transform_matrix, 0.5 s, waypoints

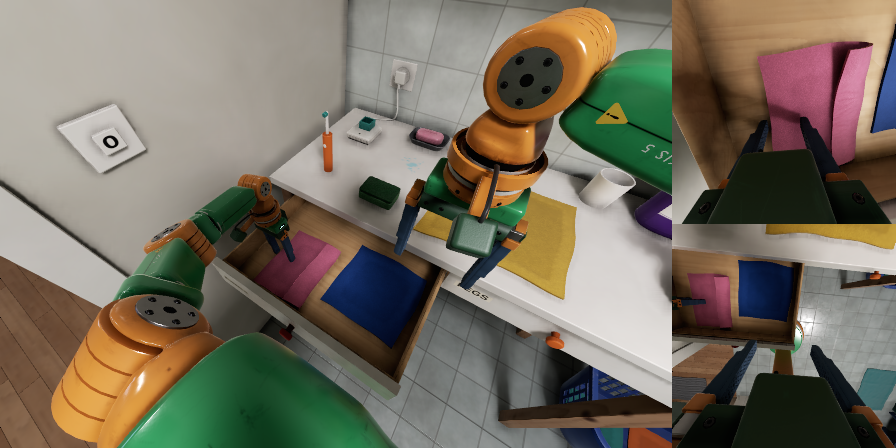R 328 33 1055, 0 0 -100, 0 -100 0, 80. L 351 372 750, -1 -15 -99, -1 -99 15, 47. Camera 116 47 1343, 53 34 -78, 55 -84 0
right matrix: 1.000 -0.001 -0.001 0.328 -0.001 -1.000 -0.003 0.033 -0.001 0.003 -1.000 1.055; gripper: 0.080
left matrix: 1.000 -0.012 -0.007 0.351 -0.013 -0.989 -0.147 0.372 -0.005 0.147 -0.989 0.750; gripper: 0.047

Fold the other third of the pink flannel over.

right matrix: 1.000 -0.002 -0.003 0.328 -0.002 -1.000 -0.002 0.032 -0.003 0.002 -1.000 1.055
left matrix: 1.000 -0.013 -0.003 0.351 -0.013 -0.987 -0.159 0.356 -0.001 0.159 -0.987 0.767; gripper: 0.029
